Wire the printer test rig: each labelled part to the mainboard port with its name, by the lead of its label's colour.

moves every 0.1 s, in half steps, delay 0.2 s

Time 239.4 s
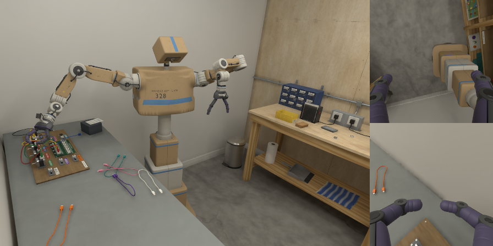C522 R316650518489549414401501513025t500478630i500521631e346571604 L562629623500600500408500461126t500575646i500426647e594554665

hold
R499498506
R499500514504500501500
R498502526510498500500
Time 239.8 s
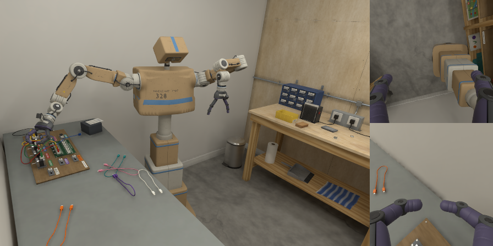C522 R316650518489549413401501513025t500478630i500521631e346571605 L562629623500600500408500461126t500575646i500426647e594554665

R495506546521496499500
R490512566529496499500
R487518585535496498500
R488520598542496498500
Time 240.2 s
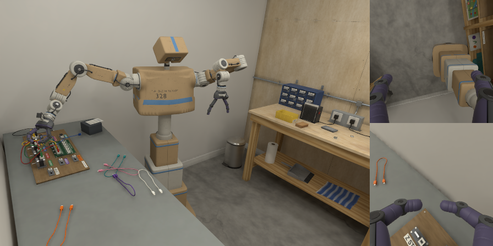C522 R315652527491560421401499511025t500478630i500521631e348566605 L562629623500600500408500461126t500575646i500426647e594554665

R487518610546496497500
R488516615546498497500
R490512617544498497500
R493510620545498495500
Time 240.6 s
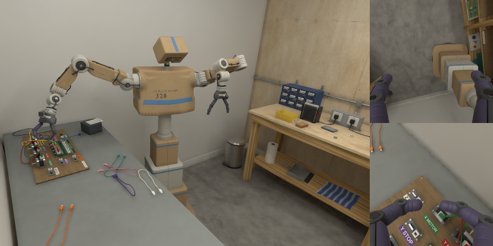C522 R312657548494581442400498508025t500478630i500521631e352559604 L562629623500600500408500461126t500575646i500426647e594554665

R495506618545500495500
R495508618543502494500
R497512619541502494500
R499516619541504494500
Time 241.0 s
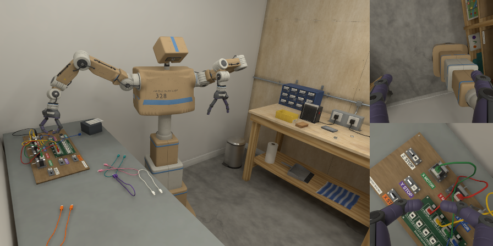C522 R311660574497595469400499508025t500478630i500521631e355555603 L562629623500600500408500461126t500575646i500426647e594554665

R500520617539506491500
R500524617537506491500
R501524620537506491500
R502520616535506492500
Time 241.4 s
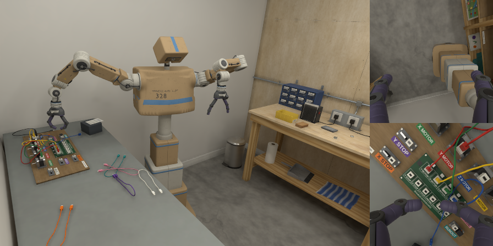C522 R310665599502600497401502512025t500478630i500521631e354558601 L562629623500600500408500461126t500575646i500426647e594554665

R504520618535508492500
R507522615532508494500
R507532615531508493500
R508542609527508492500
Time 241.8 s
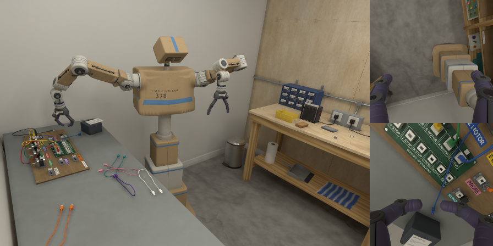C522 R311670623508598521402504518025t500478630i500521631e351565600 L562629623500600500408500461126t500575646i500426647e594554665

R509554603524508494500
R513564596522506493500
R514566578516504496500
R512564561511504497500
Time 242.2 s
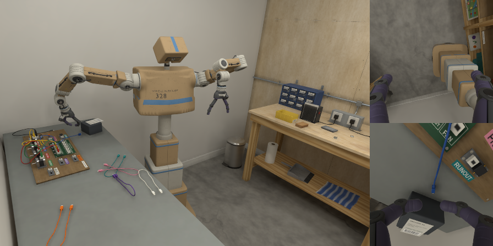C522 R313681645515592537403506524025t500478630i500521631e345578603 L562629623500600500408500461126t500575646i500426647e594554665

R509550537
R504532517
R501514504
hold
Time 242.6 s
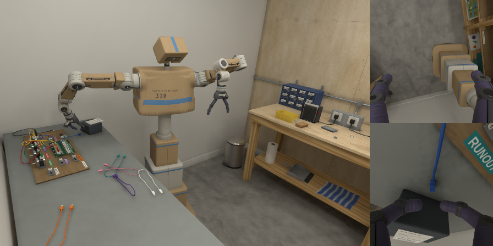C522 R315692654517589541404506526025t500478630i500521631e341588608 L562629623500600500408500461126t500575646i500426647e594554665

hold
hold
hold
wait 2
R500498502
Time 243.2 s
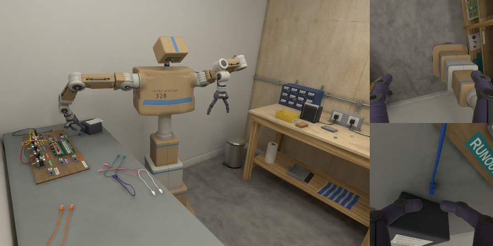C522 R315693653517590541404506526025t500478630i500521631e341589608 L562629623500600500408500461126t500575646i500426647e594554665

hold
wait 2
R503518503500500506500
R506538501499500512500
R504536501497500512500
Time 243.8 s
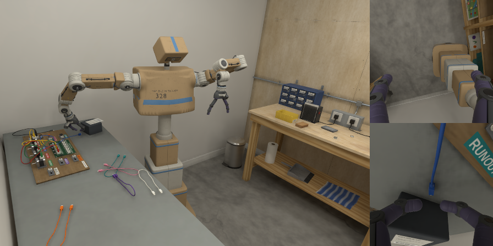C522 R314693653516590541404505526025t500478630i500521631e341589608 L562629623500600500408500461126t500575646i500426647e594554665

R500522502499500506500
R501512504
R501508502
hold
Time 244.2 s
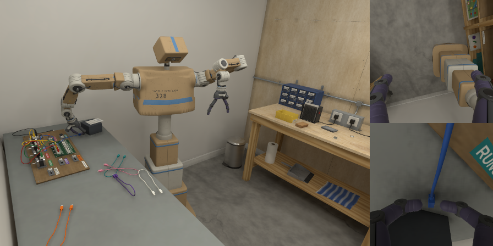C522 R315700653511591541403500526025t500478630i500521631e341592609 L562629623500600500408500461126t500575646i500426647e594554665

hold
hold
Rt500505500i500495500
hold
Ri500495500
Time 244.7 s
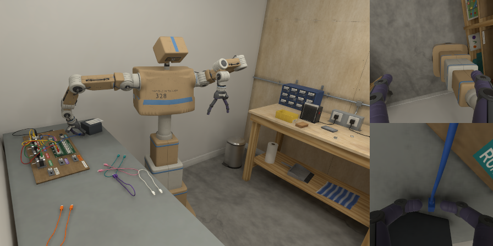C522 R315701653511591541403500526024t500480630i500520631e341592609 L562629623500600500408500461126t500575646i500426647e594554665

Rt500503500i500494500
Ri500495500
Rt500503500i500494500
Rt500503500i500494500
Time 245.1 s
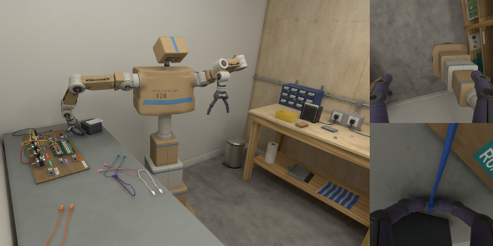C522 R315701653511591541403500526012t500485630i500513631e341592609 L562629623500600500408500461126t500575646i500426647e594554665

Rt500504500i500494500
Rt500502498i500495497
Rt500508494i500486490
Rt500514490i500478482
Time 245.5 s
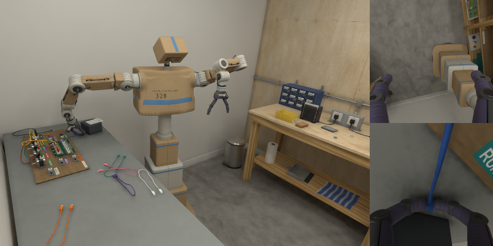C522 R315701653511591541403500526006t500487631i500509632e341592609 L562629623500600500408500461126t500575646i500426647e594554665

Rt500515489i500477481
Rt500516490i500476482
hold
hold
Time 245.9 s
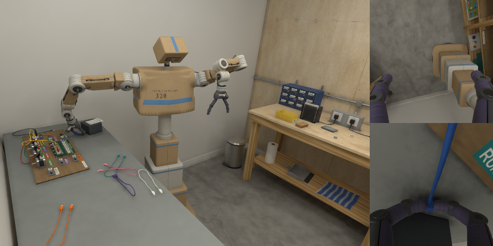C522 R315701653511591541403500526004t500488629i500509630e341592609 L562629623500600500408500461126t500575646i500426647e594554665

R501488502i500475481
R501474502
R498452501500502502500
R496432499499506504500
R489410493498512508500
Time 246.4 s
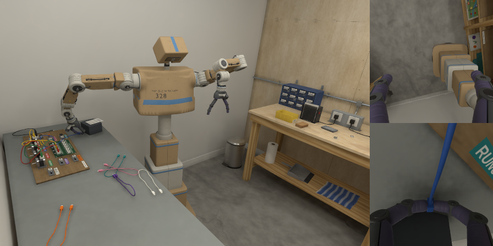C522 R315697653511591541404499526004t500488629i500509631e341589607 L562629623500600500408500461126t500575646i500426647e594554665

R484398490498516510500
R479396486494524517500
R480404483490532522500
R478420480485540525500
